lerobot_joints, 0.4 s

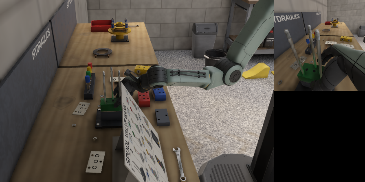R joints -24 25 78 -48 -84 121, 745 107 109, 62 3 -78, 5 -100 0, 69, tips 20 12 149, 30 99 151, 8 100 150, -13 49 79. Torso joints 672. Base. Camera 654 1113 733, 0 -87 -50, -100 -1 1
{"j1.pos": -23.8, "j2.pos": 25.1, "j3.pos": 78.4, "j4.pos": -47.8, "j5.pos": -84.4, "j6.pos": 120.6, "grip.pos": 60, "thumb_x.pos": 19.6, "thumb_y.pos": 12.0, "thumb_z.pos": 148.6, "index_x.pos": 30.4, "index_y.pos": 99.3, "index_z.pos": 150.5, "middle_x.pos": 8.1, "middle_y.pos": 100.3, "middle_z.pos": 149.8, "ring_x.pos": -13.3, "ring_y.pos": 48.6, "ring_z.pos": 79.2, "t1.pos": 672.4, "forward.pos": 0.0, "left.pos": 0.0, "turn_left.pos": 0.0}

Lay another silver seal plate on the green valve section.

{"j1.pos": -26.3, "j2.pos": 23.3, "j3.pos": 86.7, "j4.pos": -48.4, "j5.pos": -90.6, "j6.pos": 117.3, "grip.pos": 59, "thumb_x.pos": 19.6, "thumb_y.pos": 12.1, "thumb_z.pos": 148.6, "index_x.pos": 30.3, "index_y.pos": 99.3, "index_z.pos": 149.5, "middle_x.pos": 8.1, "middle_y.pos": 99.3, "middle_z.pos": 149.8, "ring_x.pos": -13.3, "ring_y.pos": 48.6, "ring_z.pos": 79.0, "t1.pos": 672.4, "forward.pos": 0.0, "left.pos": 0.0, "turn_left.pos": 0.0}
